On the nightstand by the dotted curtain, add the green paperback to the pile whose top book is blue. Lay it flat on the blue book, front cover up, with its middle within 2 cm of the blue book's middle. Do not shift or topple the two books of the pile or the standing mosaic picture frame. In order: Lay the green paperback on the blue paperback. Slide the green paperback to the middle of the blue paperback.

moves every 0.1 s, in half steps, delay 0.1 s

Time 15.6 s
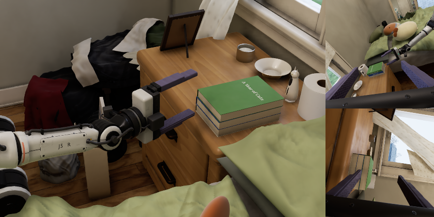C536 R519651479575501566500400501120e410627395 L441586560564528428424537447128e343615592

R466460471
R475470480
R485482488
hold
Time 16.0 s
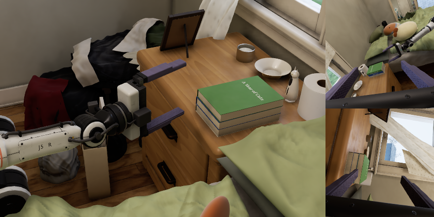C536 R512643473575500566500400500128e402625386 L441586560564528428424537447128e343615592

R498498499
hold
hold
hold
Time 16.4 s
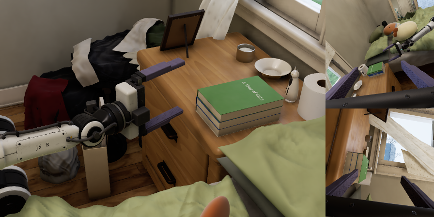C536 R512643473575500566500400500128e402625386 L441586560564528428424537447128e343615592

hold
hold
hold
hold
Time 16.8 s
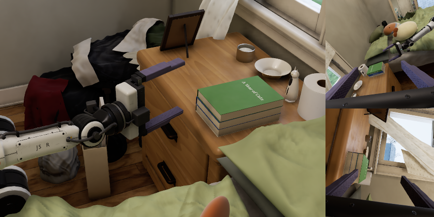C536 R512643473575500566500400500128e402625386 L441586560564528428424537447128e343615592

hold
hold
hold
hold
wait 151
done
